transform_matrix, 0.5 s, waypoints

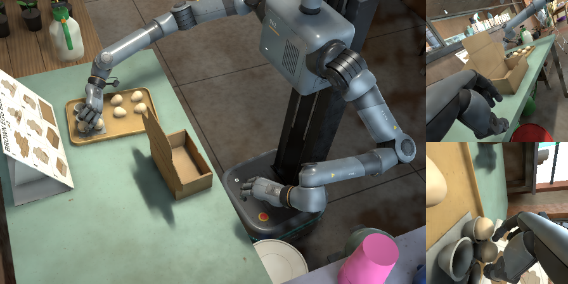R 768 -272 837, 71 3 -70, 10 98 14, 28, tips 17 16 124, 26 76 125, 6 44 68, -13 41 61. L 408 315 891, 6 -38 -92, -62 71 -33, 31, tips 17 -23 124, 26 -71 125, 6 -70 124, -15 -71 121. Base. Camera 962 914 2080, -35 -54 -76, -87 49 4
right matrix: -0.695 0.102 0.712 0.768 0.171 0.985 0.026 -0.272 -0.699 0.140 -0.702 0.837; gripper: 0.028; thumb: 0.017 0.016 0.124; index: 0.026 0.076 0.125; middle: 0.006 0.044 0.068; ring: -0.013 0.041 0.061
left matrix: -0.778 -0.625 0.062 0.408 -0.597 0.707 -0.379 0.315 0.193 -0.332 -0.923 0.891; gripper: 0.031; thumb: 0.017 -0.023 0.124; index: 0.026 -0.071 0.125; middle: 0.006 -0.070 0.124; ring: -0.015 -0.071 0.121
base: 0.000 0.000 0.000

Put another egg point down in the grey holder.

right matrix: -0.696 0.093 0.712 0.765 0.165 0.986 0.033 -0.272 -0.698 0.140 -0.702 0.853; gripper: 0.029; thumb: 0.017 0.015 0.124; index: 0.026 0.077 0.125; middle: 0.006 0.044 0.074; ring: -0.013 0.040 0.066
left matrix: -0.778 -0.625 0.061 0.408 -0.597 0.707 -0.379 0.315 0.193 -0.331 -0.923 0.891; thumb: 0.017 -0.024 0.123
